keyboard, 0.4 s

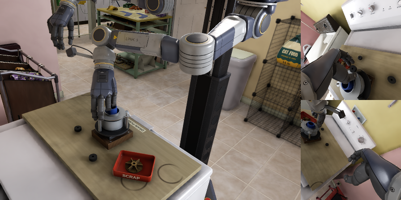R -313 294 923, 0 100 0, -30 0 -96, 46, tips 15 17 124, 23 77 125, 6 77 125, -10 40 66, -22 39 59. L -133 422 640, 0 100 0, -11 0 99, 28, tips 15 -25 124, 24 -68 126, 6 -68 125, -10 -40 66, -21 -39 59. Base. Camera 567, 4 49 87, 100 -7 0

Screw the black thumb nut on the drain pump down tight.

L> d1 w1 k1 q8 x1
